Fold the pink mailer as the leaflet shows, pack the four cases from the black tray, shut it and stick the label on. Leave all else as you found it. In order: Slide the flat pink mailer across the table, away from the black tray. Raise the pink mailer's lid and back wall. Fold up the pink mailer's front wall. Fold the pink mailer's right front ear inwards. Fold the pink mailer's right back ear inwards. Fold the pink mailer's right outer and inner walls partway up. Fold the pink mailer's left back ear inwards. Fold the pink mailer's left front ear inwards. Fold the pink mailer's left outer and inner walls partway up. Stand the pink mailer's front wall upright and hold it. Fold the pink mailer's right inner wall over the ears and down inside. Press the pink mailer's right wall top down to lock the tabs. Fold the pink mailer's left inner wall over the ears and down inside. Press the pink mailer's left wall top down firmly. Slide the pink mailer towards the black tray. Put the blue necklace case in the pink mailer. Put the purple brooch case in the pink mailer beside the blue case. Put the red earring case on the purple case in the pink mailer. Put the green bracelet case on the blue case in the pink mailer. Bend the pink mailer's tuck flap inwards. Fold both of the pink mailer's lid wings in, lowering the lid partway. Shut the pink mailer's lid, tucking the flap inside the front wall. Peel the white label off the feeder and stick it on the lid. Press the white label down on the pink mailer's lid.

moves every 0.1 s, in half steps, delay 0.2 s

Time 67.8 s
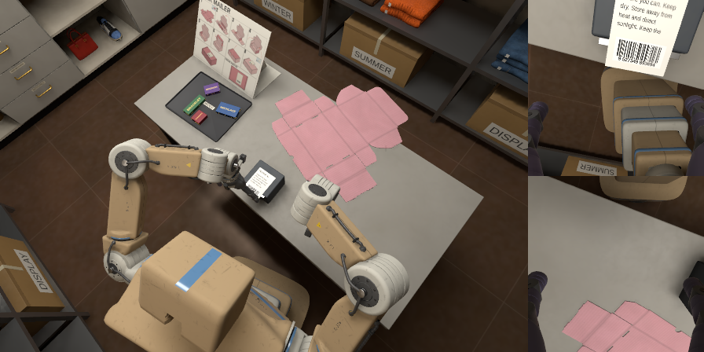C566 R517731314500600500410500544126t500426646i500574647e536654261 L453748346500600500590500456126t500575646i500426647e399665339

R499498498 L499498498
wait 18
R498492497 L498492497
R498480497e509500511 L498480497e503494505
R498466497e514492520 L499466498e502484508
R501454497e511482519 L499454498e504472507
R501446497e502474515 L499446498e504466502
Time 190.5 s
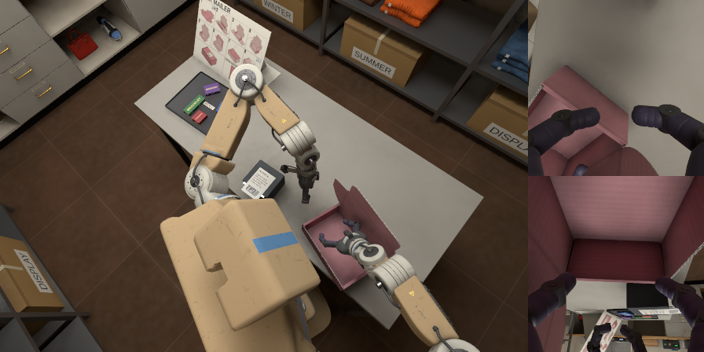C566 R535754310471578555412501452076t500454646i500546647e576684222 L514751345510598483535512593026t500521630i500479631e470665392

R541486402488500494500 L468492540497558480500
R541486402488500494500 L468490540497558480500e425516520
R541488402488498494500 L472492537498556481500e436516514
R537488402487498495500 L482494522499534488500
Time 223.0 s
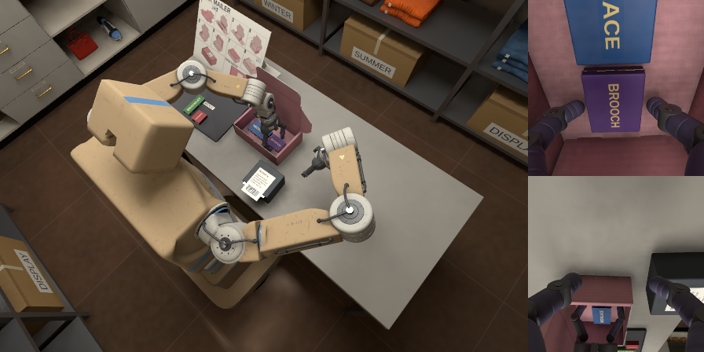C566 R519745368475594524431500428064t500459646i500540647e531669297 L486777411515598485569500572064t500540646i500460647e423687421

hold
L496496498
L496494498
L494472500
L492434500
L486406502
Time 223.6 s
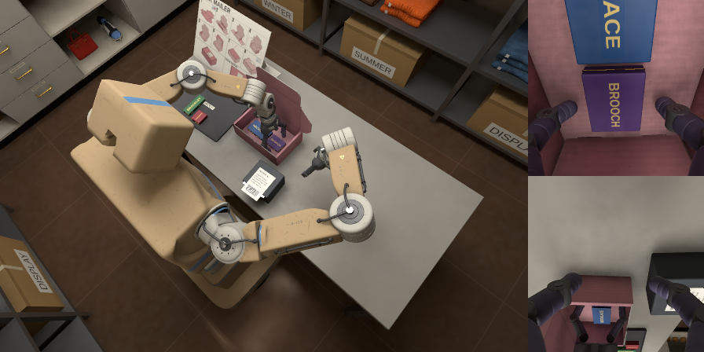C566 R519745368475594524431500428064t500459646i500540647e531669297 L486777411515598485569500572075t500546646i500455647e423687421

L479402509
L463422524
L439454546
L423480561
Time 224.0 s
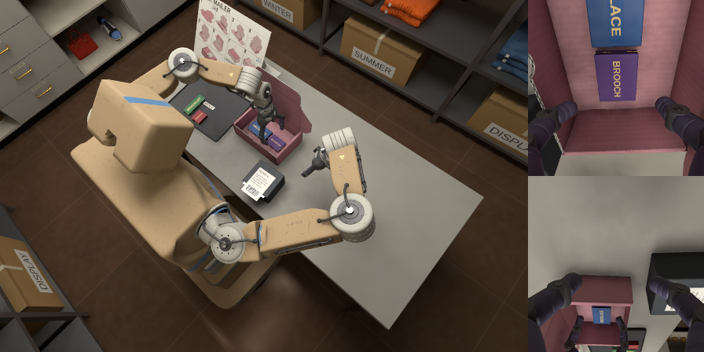C566 R519745368475594524431500428064t500459646i500540647e531669297 L484760412515598486569500572075t500546646i500455647e420676425

L417490567e432486565
L418492564e431484555
L418492564
L417490567
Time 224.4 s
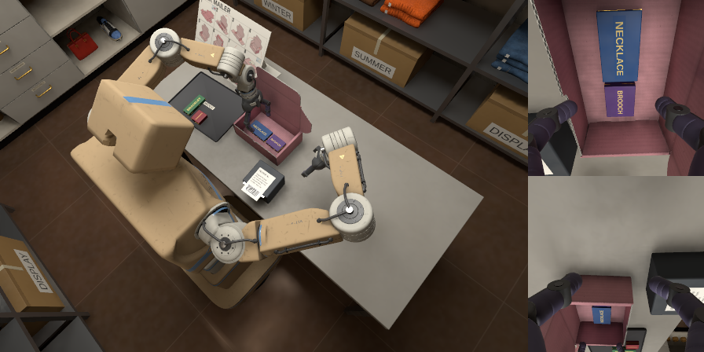C566 R519745368475594524431500428064t500459646i500540647e531669297 L470754424516598486569500572075t500546646i500455647e406670439

L417492567
L419492566
L420492564
L416496557
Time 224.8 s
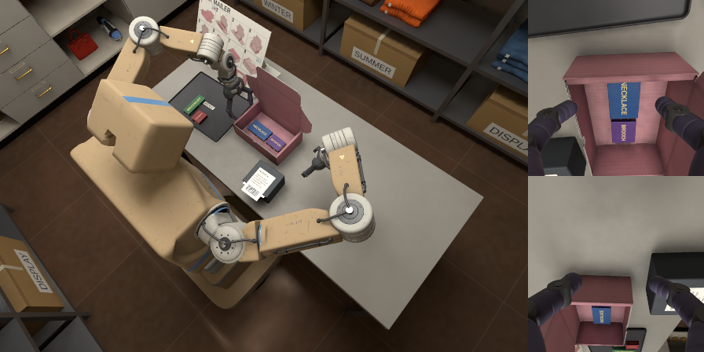C566 R519745368475594524431500428064t500459646i500540647e531669297 L452752438516598486569500572075t500546646i500455647e388668449

L407504541500498500500
L402514524500496500500
L398520514501496501500e413512510
L398522508501496501500e412510503
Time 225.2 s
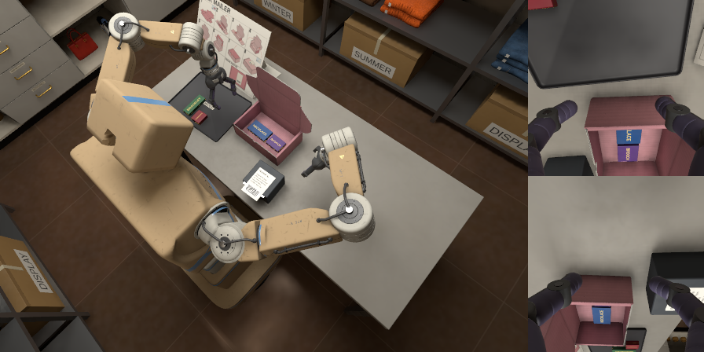C566 R519745368475594524431500428064t500459646i500540647e531669297 L434752450516598485569500573075t500546646i500455647e371668455

L398522506499496501500
L399520504499496501500
L398522506501496501500
L416518505501496501500
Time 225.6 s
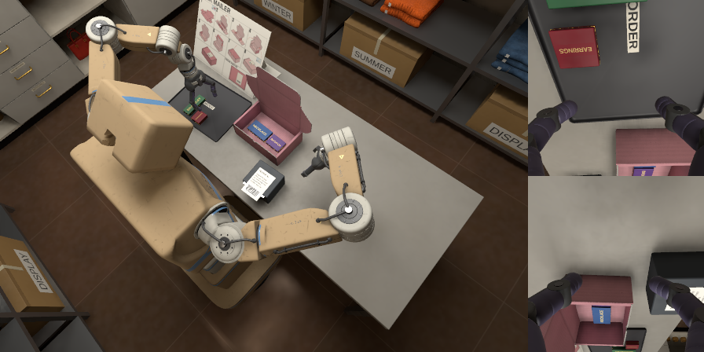C566 R519745368475594524431500428064t500459646i500540647e531669297 L413757453516598486566500575075t500546646i500455647e350671456

L459508500
hold
hold
hold
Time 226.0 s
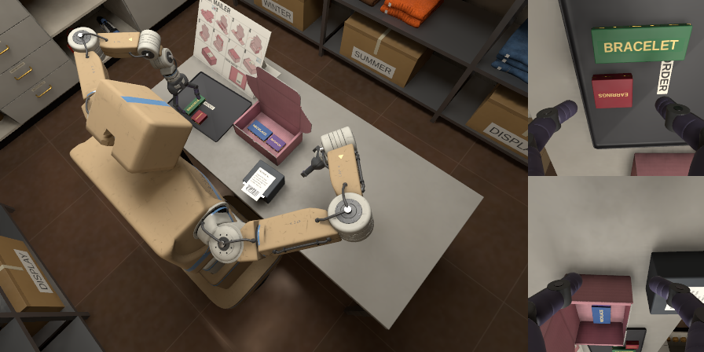C566 R519745368475594524431500428064t500459646i500540647e531669297 L396761454517598487564499577075t500546646i500455647e334677453

hold
hold
L500496497
L503496497
hold
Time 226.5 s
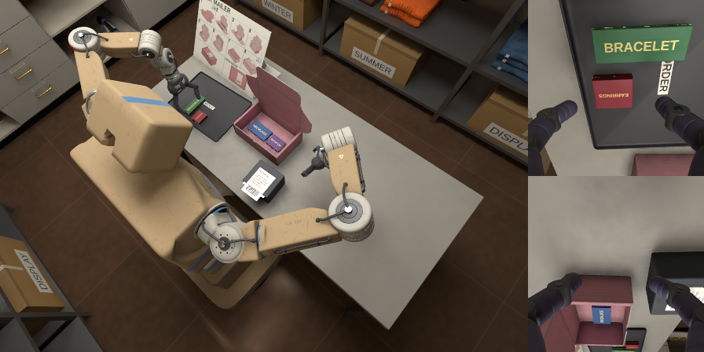C566 R519745368475594524431500428064t500459646i500540647e531669297 L396761454516598487564500577075t500546646i500455647e334677453

hold
hold
L506522486
L513548476500498500500
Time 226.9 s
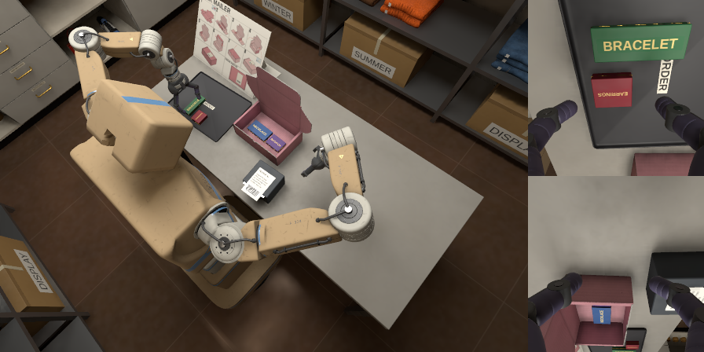C566 R519745368475594524431500428064t500459646i500540647e531669297 L397761454516598487564500577075t500546646i500455647e335676453

L516560476
L515558481500498500500
L509542489
L504524493
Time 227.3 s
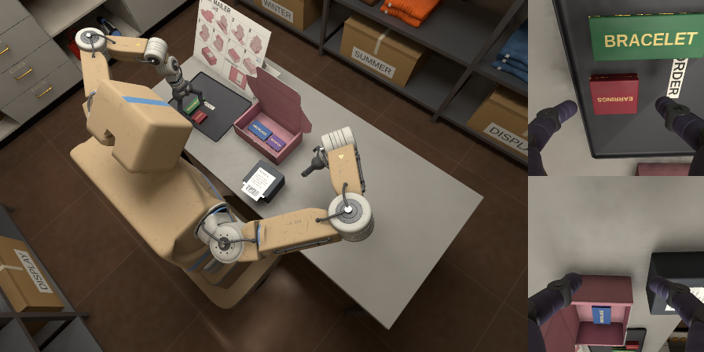C566 R519745368475594524431500428064t500459646i500540647e531669297 L399770450516598487564500577075t500546646i500455647e339680455

L499510496
L497502497
L497500497
Li500496500
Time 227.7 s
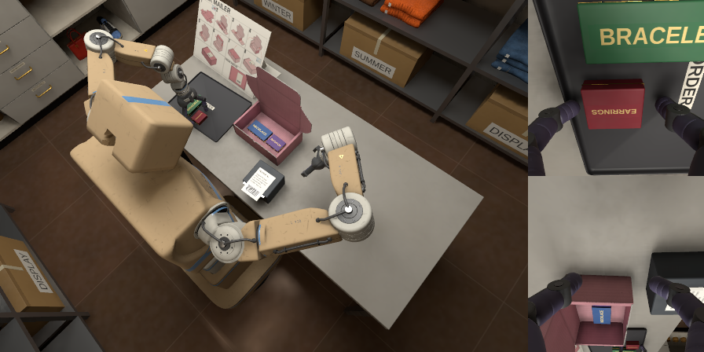C566 R519745368475594524431500428064t500459646i500540647e531669297 L401776449516598487563500577072t500546646i500458646e342682456

Lt500495500i500504500
Li500505500
hold
Lt500495500i500505500
Lt500495500i500505500
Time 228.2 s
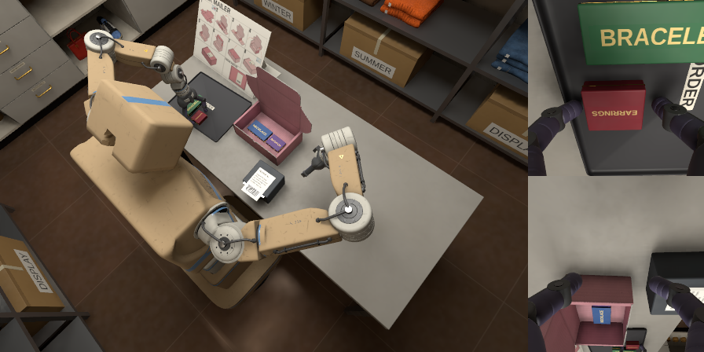C566 R519745368475594524431500428064t500459646i500540647e531669297 L401777449516598487563500577065t500542646i500461646e342683456

Lt500495500i500505500
Lt500495500i500505500
Lt500495500i500505500
Lt500499500i500501500
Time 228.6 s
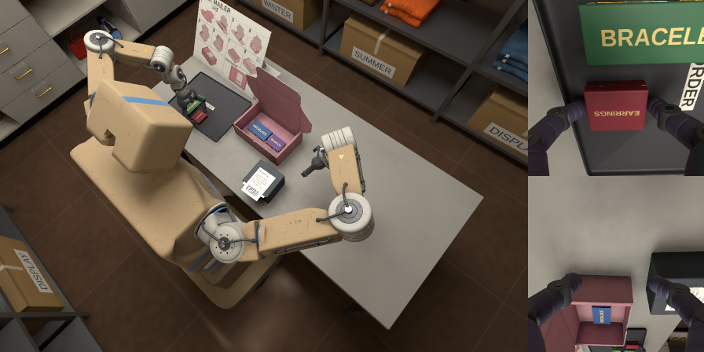C566 R519745368475594524431500428064t500459646i500540647e531669297 L401777449516598487563500577054t500537646i500466646e341683456

Lt500494499i500509499
Lt500488497i500518496
Lt500484496i500524493
L499494499
L499486499t500483496i500524493
L501470499
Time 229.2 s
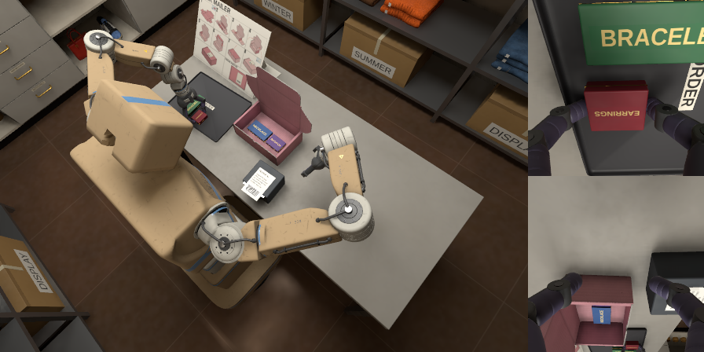C566 R519745368475594524431500428064t500459646i500540647e531669297 L401777449516598487563500577049t500534646i500468646e341683456

L514440500
L532420502500502500500
L563432506500504500500
L592456510500506500500
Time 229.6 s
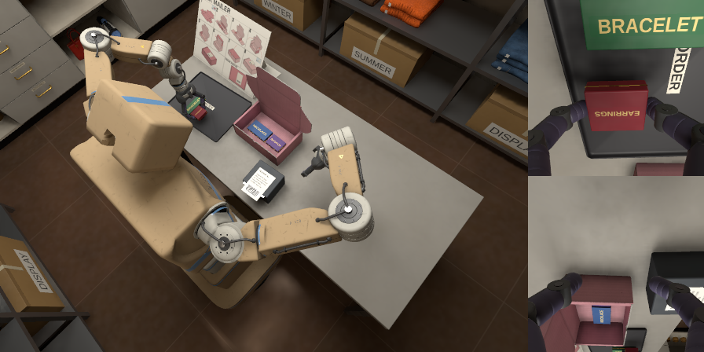C566 R519745368475594524431500428064t500459646i500540647e531669297 L403768449516598487563500577048t500534646i500469646e341680456

L604468511500508500500
L609470510500508500500
L606472499500506500500e609478488
L600478483501504499500e602482480
